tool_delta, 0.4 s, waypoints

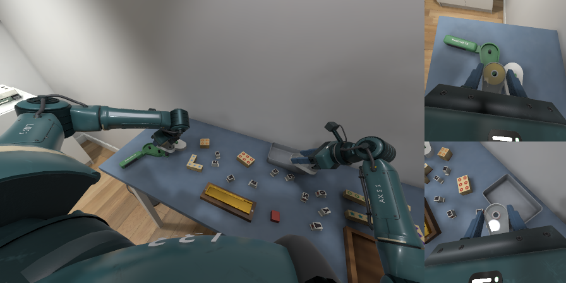R 325 448 385, -40 74 54, 80 0 60, 51. L -216 455 486, -54 75 39, 59 1 81, 51. Base. Camera 1398, 0 69 72, 100 0 0

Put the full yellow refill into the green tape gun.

R500500500500500500490 L523486556514500485490 B500500500
